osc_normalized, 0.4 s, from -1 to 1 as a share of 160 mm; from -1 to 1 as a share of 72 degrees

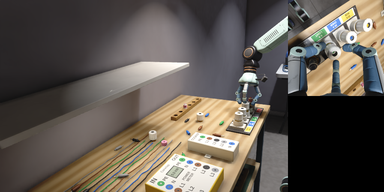R 344 102 98, -2 43 -90, 86 46 20, 48, tips 0 -35 146, 22 13 144, -31 18 146. Base. Camera 100 1254 514, 59 -75 -30, -80 -60 -9

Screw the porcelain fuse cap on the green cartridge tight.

[0.004, -0.022, -0.020, -0.212, -0.090, 0.276, 0.27, 0.000, 0.000, 0.000, 0.014, 0.007, 0.001, 0.000, 0.000, 0.000, 0.000, 0.000, 0.000]
